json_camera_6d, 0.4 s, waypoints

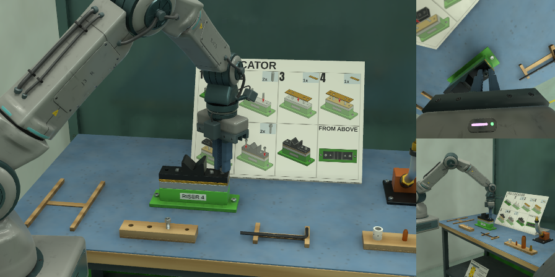R 32 59 1415, 1 92 39, 74 26 -62, 12. Base. Camera 716, -1 -92 -40
{"arm": {"position": [0.032, 0.059, 1.415], "rotation": [0.669, -0.296, 0.682, 0.743, 0.255, -0.618], "gripper": 0.012}, "base": [0.000, 0.000, 0.000]}

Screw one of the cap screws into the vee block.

{"arm": {"position": [0.032, 0.062, 1.417], "rotation": [0.719, -0.279, 0.637, 0.695, 0.276, -0.664], "gripper": 0.000}, "base": [0.000, 0.000, 0.000]}
